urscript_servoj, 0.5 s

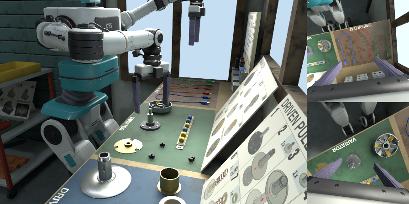R joints 88 37 -91 116 -92 89 -68, 385 -121 875, 0 0 -100, 54 84 0, 128. L joints 128 51 -109 91 -66 101 -141, 460 300 1081, 0 0 -100, 0 100 0, 128. Torso joints 325. Base. Camera 680 -951 1217, -31 89 -35, 94 33 0
servoj([1.5349, 0.6417, -1.5824, 2.0280, -1.6126, 1.5574, -1.1836]) # right
rq_move(0) # right
servoj([2.2384, 0.8854, -1.9034, 1.5905, -1.1555, 1.7609, -2.4668]) # left
rq_move(0) # left
set_torso([0.325])
set_base([0.000, 0.000, 0.0000])

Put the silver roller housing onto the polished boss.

servoj([1.5349, 0.3078, -1.5718, 1.8587, -1.6071, 1.5684, -1.3524]) # right
set_base([0.000, 0.000, -0.0003])
